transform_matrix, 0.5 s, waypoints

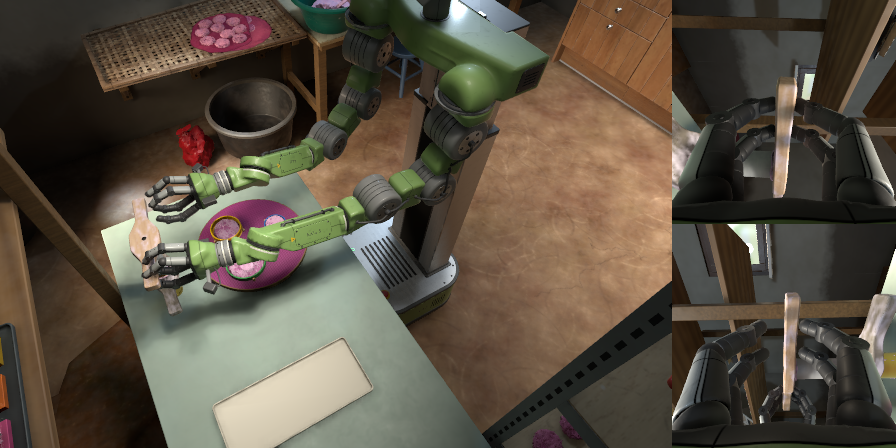R 779 -32 244, 100 -5 0, 0 0 -100, 35, tips 18 -26 147, 18 25 147, -18 26 147, -18 -26 147. L 845 140 241, 97 -23 0, 0 0 100, 12, tips 18 15 143, 18 -14 143, -18 -15 143, -18 13 143. Base. Camera 731 765 1071, -29 -52 -80, -87 49 0
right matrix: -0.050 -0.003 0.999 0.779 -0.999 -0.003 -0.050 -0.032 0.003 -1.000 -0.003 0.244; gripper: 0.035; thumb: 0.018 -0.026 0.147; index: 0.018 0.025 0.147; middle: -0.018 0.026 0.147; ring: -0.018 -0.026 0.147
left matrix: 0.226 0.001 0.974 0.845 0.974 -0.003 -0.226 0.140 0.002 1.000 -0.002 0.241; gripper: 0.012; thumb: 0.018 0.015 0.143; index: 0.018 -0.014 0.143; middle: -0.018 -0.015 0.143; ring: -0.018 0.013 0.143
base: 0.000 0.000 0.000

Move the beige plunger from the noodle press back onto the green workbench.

right matrix: -0.052 -0.002 0.999 0.761 -0.999 -0.003 -0.052 -0.031 0.003 -1.000 -0.002 0.243; gripper: 0.036; index: 0.018 0.026 0.147; middle: -0.018 0.026 0.146
left matrix: 0.225 0.001 0.974 0.845 0.974 0.002 -0.225 0.140 -0.002 1.000 0.000 0.242; gripper: 0.000; thumb: 0.019 0.002 0.137; index: 0.018 0.006 0.133; middle: -0.018 0.007 0.132; ring: -0.018 -0.008 0.132
